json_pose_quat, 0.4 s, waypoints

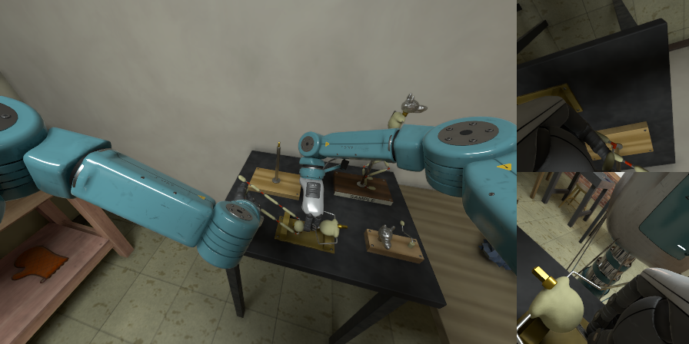R 459 -191 912, -5 -4 -100, -94 34 3, 0, tips 15 45 124, 21 53 126, 4 52 125. L 491 -15 1030, 100 -3 -6, 7 38 92, 6, tips 16 -31 125, 15 -61 125, 7 -44 72. Base. Head -6 40. Camera 150 -9 1379, 76 -8 -64, -10 -99 0
{"right": {"position": [0.459, -0.191, 0.912], "rotation": [0.029, 0.576, -0.817, 0.001], "gripper": 0.000, "thumb": [0.015, 0.045, 0.124], "index": [0.021, 0.053, 0.126], "middle": [0.004, 0.052, 0.125]}, "left": {"position": [0.491, -0.015, 1.030], "rotation": [0.575, 0.416, 0.599, 0.372], "gripper": 0.006, "thumb": [0.016, -0.031, 0.125], "index": [0.015, -0.061, 0.125], "middle": [0.007, -0.044, 0.072]}, "base": [0.000, 0.000, 0.000], "head": [-0.105, 0.697]}

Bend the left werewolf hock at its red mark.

{"right": {"position": [0.458, -0.191, 0.906], "rotation": [0.030, 0.577, -0.816, 0.001], "thumb": [0.016, 0.050, 0.122], "index": [0.021, 0.048, 0.124], "middle": [0.004, 0.051, 0.125]}, "left": {"position": [0.492, -0.012, 1.031], "rotation": [0.620, 0.327, 0.655, 0.283], "gripper": 0.010, "thumb": [0.015, -0.029, 0.125], "index": [0.015, -0.064, 0.126], "middle": [0.006, -0.043, 0.074]}, "head": [-0.102, 0.696]}
